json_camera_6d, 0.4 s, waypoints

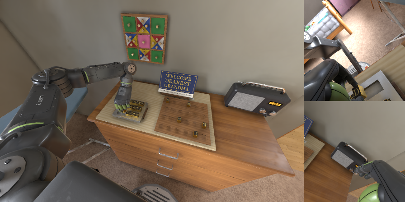R 446 4 252, 0 71 71, 40 -65 65, 96, tips 15 -12 123, 21 106 124, 4 106 125, -13 107 122, -28 104 102. L -160 43 612, 1 71 71, 29 -68 67, 11, tips 16 -28 124, 16 -63 126, 7 -46 63, -10 -43 56, -22 -41 51. Base. Head 24 45. Camera 534, 0 -71 -71
{"right": {"position": [0.446, 0.004, 0.252], "rotation": [-0.917, -0.283, 0.282, 0.399, -0.647, 0.650], "gripper": 0.096, "thumb": [0.015, -0.012, 0.123], "index": [0.021, 0.106, 0.124], "middle": [0.004, 0.106, 0.125], "ring": [-0.013, 0.107, 0.122], "little": [-0.028, 0.104, 0.102]}, "left": {"position": [-0.160, 0.043, 0.612], "rotation": [-0.956, -0.202, 0.214, 0.295, -0.679, 0.672], "gripper": 0.011, "thumb": [0.016, -0.028, 0.124], "index": [0.016, -0.063, 0.126], "middle": [0.007, -0.046, 0.063], "ring": [-0.010, -0.043, 0.056], "little": [-0.022, -0.041, 0.051]}, "base": [0.000, 0.000, 0.000], "head": [0.410, 0.784]}

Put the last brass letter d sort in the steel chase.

{"right": {"position": [0.446, 0.004, 0.252], "rotation": [-0.917, -0.282, 0.282, 0.399, -0.647, 0.649], "gripper": 0.096, "thumb": [0.015, -0.012, 0.123], "index": [0.021, 0.106, 0.124], "middle": [0.004, 0.106, 0.125], "ring": [-0.013, 0.107, 0.122], "little": [-0.028, 0.104, 0.102]}, "left": {"position": [-0.160, 0.051, 0.618], "rotation": [-0.955, -0.204, 0.216, 0.297, -0.678, 0.673], "gripper": 0.000, "thumb": [0.018, -0.044, 0.119], "index": [0.018, -0.046, 0.120], "middle": [0.007, -0.045, 0.063], "ring": [-0.010, -0.043, 0.056], "little": [-0.021, -0.041, 0.052]}, "base": [0.000, 0.000, 0.000], "head": [0.409, 0.784]}
